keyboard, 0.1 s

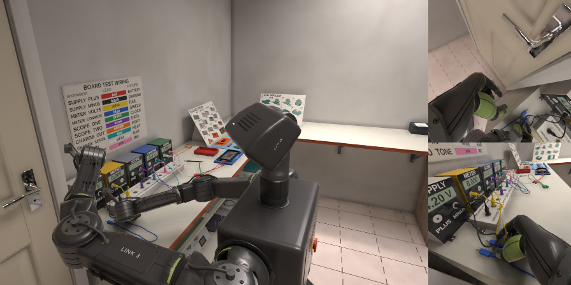R -409 649 965, -61 75 27, 39 -2 92, 9, tips 15 30 124, 15 64 125, 7 44 74, -10 40 66, -21 39 60. L -451 479 804, -6 75 66, 60 -50 63, 10, tips 15 -29 125, 15 -64 125, 7 -43 74, -10 -40 66, -21 -39 60. Base. Camera 665, -1 32 95, 100 2 0

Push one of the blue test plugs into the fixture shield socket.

R> d4 r4 s2 x1
